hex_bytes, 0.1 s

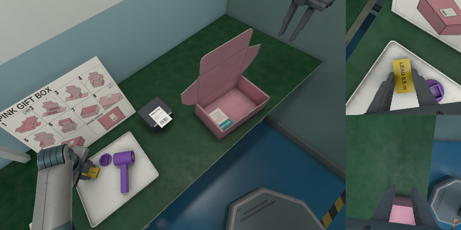R 378 439 555, 0 100 0, 56 0 -83, 35. L -429 669 122, -22 97 4, 18 0 98, 39. Base. Camera 1441, -10 87 48, 99 12 0

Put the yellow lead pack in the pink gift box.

800800800800800800B9980C8027CC800800800B5F800800800
